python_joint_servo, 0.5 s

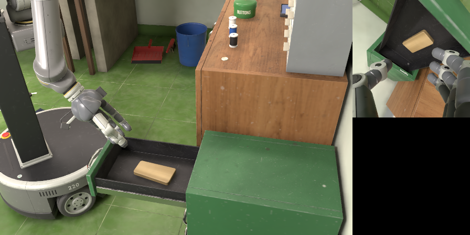R joints 80 47 -19 107 -70 -47 -66, 134 -647 152, 45 -46 -77, 25 89 -38, 77, tips 0 -51 176, 30 49 178, 0 49 178, -30 49 178. Torso joints 576. Camera -132 -1508 859, 38 71 -59, 86 -50 -5
arm.servo_j([1.399, 0.816, -0.331, 1.865, -1.222, -0.823, -1.147])
arm.gripper.move(0.077)
arm.move_thumb(0.000, -0.051, 0.176)
arm.move_index(0.030, 0.049, 0.178)
arm.move_middle(0.000, 0.049, 0.178)
arm.move_ring(-0.030, 0.049, 0.178)
torso.move(0.576)

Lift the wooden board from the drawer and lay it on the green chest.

arm.servo_j([1.420, 0.858, -0.245, 1.811, -1.209, -0.731, -0.808])
arm.gripper.move(0.078)
arm.move_thumb(0.000, -0.052, 0.176)
arm.move_middle(0.000, 0.050, 0.178)
arm.move_ring(-0.030, 0.050, 0.178)
torso.move(0.577)
